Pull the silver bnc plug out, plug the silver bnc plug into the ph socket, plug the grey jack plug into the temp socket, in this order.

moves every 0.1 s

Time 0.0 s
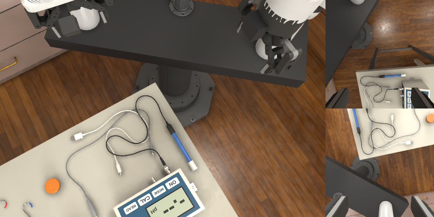C572 R457630334507600496405506469086e427564411 L541633322493600500542503409085e593564384

hold
L498503498499502500500
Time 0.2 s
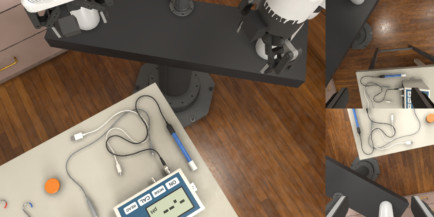C572 R457630334507600496405506469085e427564411 L541633322493600500541503409085e593564384

L494508495497504499494
L487516490494509497500
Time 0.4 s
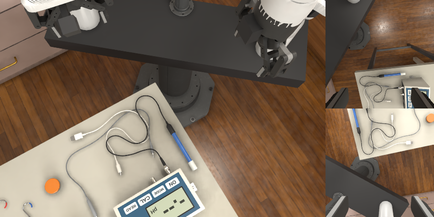C572 R457630334507600496405506469085e427564411 L539635320494600497537499407085e593564384

L480525483491515496488
L475532479488519496500
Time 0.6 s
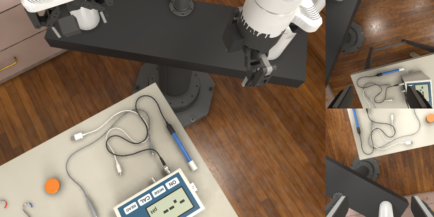C572 R457630334507600496405506469085e427564411 L534642316496599490525492403073e591564382

L473536477486521495492
L471537477485522495500
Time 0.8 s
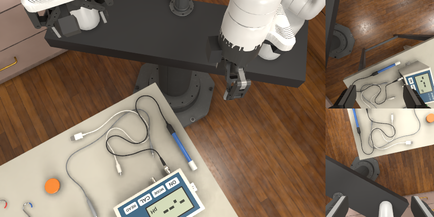C572 R457630334507600496405506469085e427564411 L528650311498598481508481402068e589564379

L470537476485522495495
L470536476485522496500
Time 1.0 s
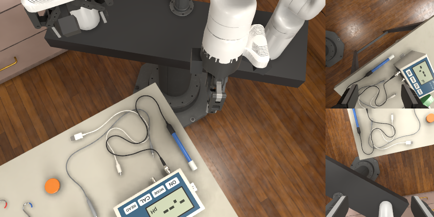C572 R457630334507600496405506469085e427564411 L521658305498596471491471405062e586564376

L470537475485523496494
L471536476485523495500
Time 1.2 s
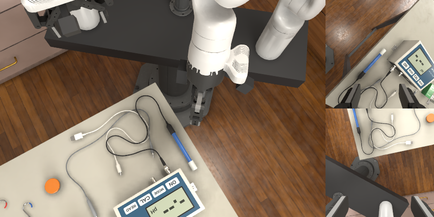C572 R457630334507600496405506469085e427564411 L515667299495592461473461412056e582565372

L470536477485522496500
L475532480486519497484e477504490
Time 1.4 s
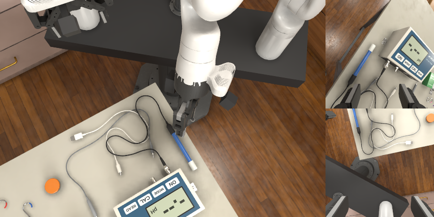C572 R457630334507600496405506469085e427564411 L508674295491588453458454422054e576566368

L483526485489516497500e480504495
L487521488491514498500
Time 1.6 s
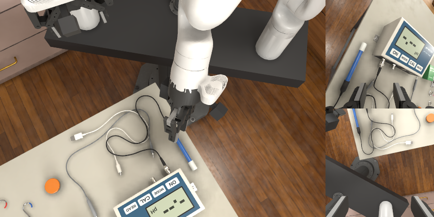C572 R457630334507600496405506469085e427564411 L505680292488584448449450431040e571567366

L489520488491513498500
L492518490492511498500
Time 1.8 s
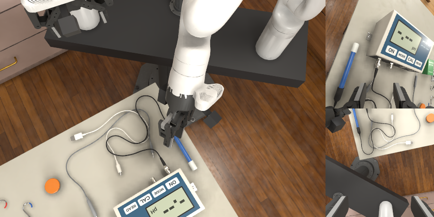C572 R457630334507600496405506469085e427564411 L503684289484581444441447439040e567568364

L496514493494508499500
L499512494496506499500
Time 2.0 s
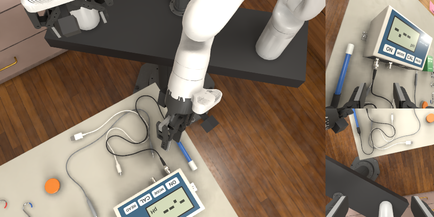C572 R457630334507600496405506469085e427564411 L502687288482579442438445444040e565569364

L500511494497505499500
L500511494496505499500
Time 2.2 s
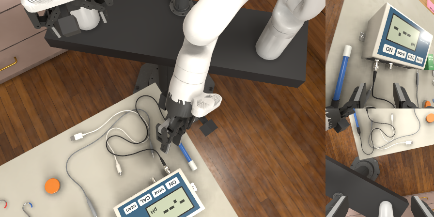C572 R457630334507600496405506469085e427564411 L502690286481578441435445448040e563569363

L500511494496505499500
L499511495497505499500
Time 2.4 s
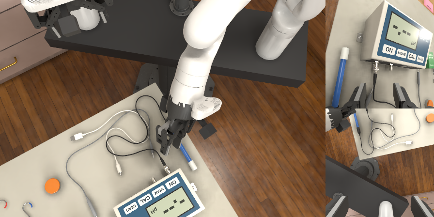C572 R457630334507600496405506469085e427564411 L502692285479577440433444452040e560570363

L500510495497505499500
L501508497497504500500
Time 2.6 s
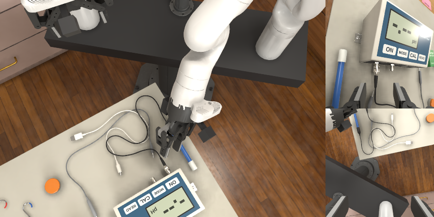C572 R457630334507600496405506469085e427564411 L502695284477576439431443456040e557571363

L502507497497503500500
L501507497498503499500
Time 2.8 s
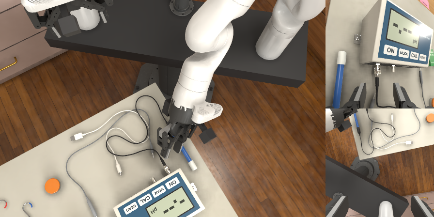C572 R457630334507600496405506469085e427564411 L502697283476575438429443458040e555572363

L500504498499502499500
hold
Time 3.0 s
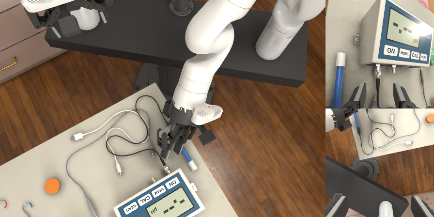C572 R457630334507600496405506469085e427564411 L502697283476574438429443460040e554572362

hold
hold
L499505497500500500490
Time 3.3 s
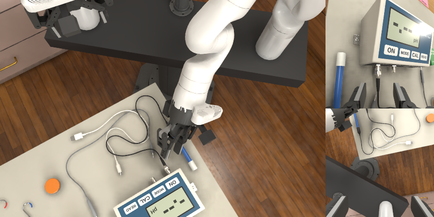C572 R457630334507600496405506469085e427564411 L502697283476574438429443459040e554572362

L498510493
L497516489
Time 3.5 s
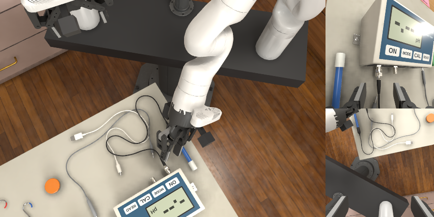C572 R457630334507600496405506469085e427564411 L502700282476575438428443459040e552573360

L495517487500500501500
L496516488500500501500
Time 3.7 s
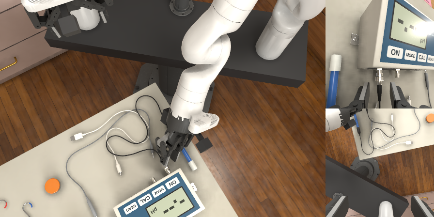C572 R457630334507600496405506469085e427564411 L501704279476575438429443459030e549576355

L497511490
L497509493
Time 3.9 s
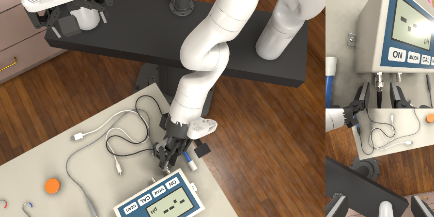C572 R457630334507600496405506469085e427564411 L500706277476574438429443459030e548578351

L498507494
L498503496
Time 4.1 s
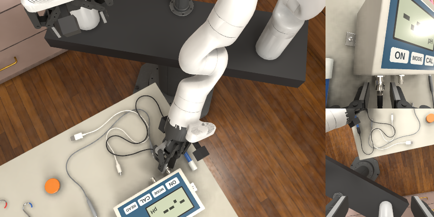C572 R457630334507600496405506469085e427564411 L499708275475574438429442460030e547579349

hold
hold
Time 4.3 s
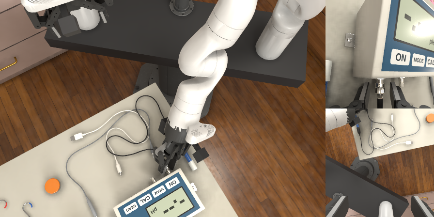C572 R457630334507600496405506469085e427564411 L499708275475574438429442459030e547579348

L500500501500500500470
L500500500
hold
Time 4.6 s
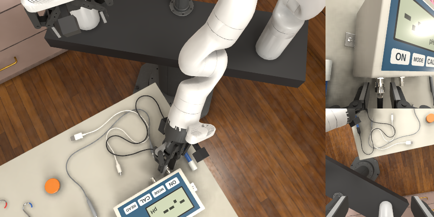C572 R457630334507600496405506469085e427564411 L499708275476574438429442459030e547579348

hold
hold
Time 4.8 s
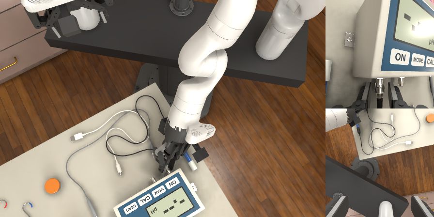C572 R457630334507600496405506469085e427564411 L499708275476574438429442459019e547579348

hold
hold
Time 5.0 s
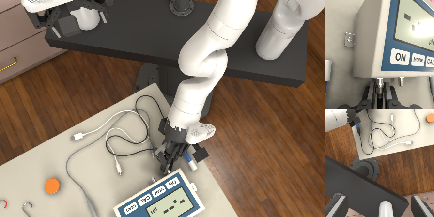C572 R457630334507600496405506469085e427564411 L499708275475574438429442459013e547579348

hold
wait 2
L498500502
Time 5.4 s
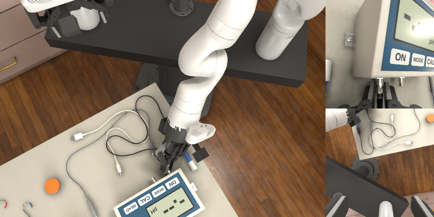C572 R457630334507600496405506469085e427564411 L499708275476574438429442459013e547579348

L497501505
L494500510
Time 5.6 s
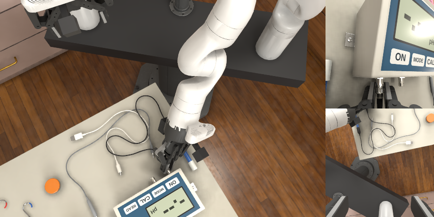C572 R457630334507600496405506469085e427564411 L499708275476574437429442459013e546579349

L490500514
L484500512
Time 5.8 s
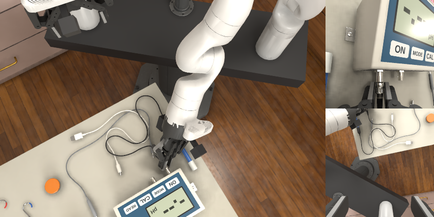C572 R457630334507600496405506469085e427564411 L497708278475574438429442459013e545579350

L483500500
L480500492e483507507
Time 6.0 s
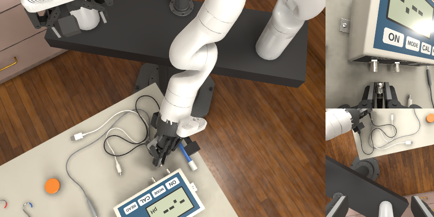C572 R457630334507600496405506469085e427564411 L493708278476574437429442459013e543580352

L478500489
L486500488
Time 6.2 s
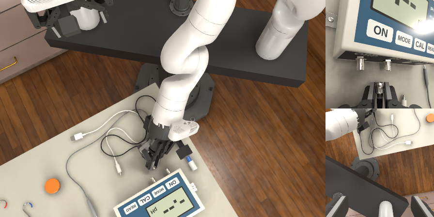C572 R457630334507600496405506469085e427564411 L488708276476574438429443459013e538582353

L495500490
L499499495
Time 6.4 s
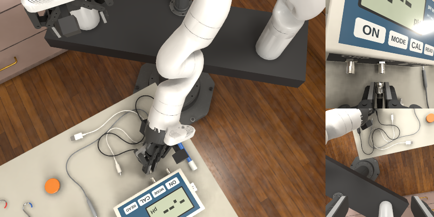C572 R457630334507600496405506469085e427564411 L487708274476574438429443459013e537583353

hold
hold
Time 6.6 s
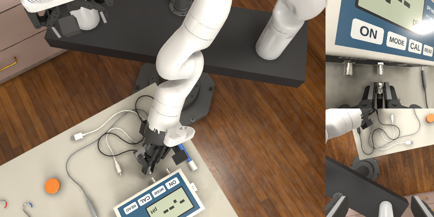C572 R457630334507600496405506469085e427564411 L487708273476574438429442459013e537583353

hold
L500500499
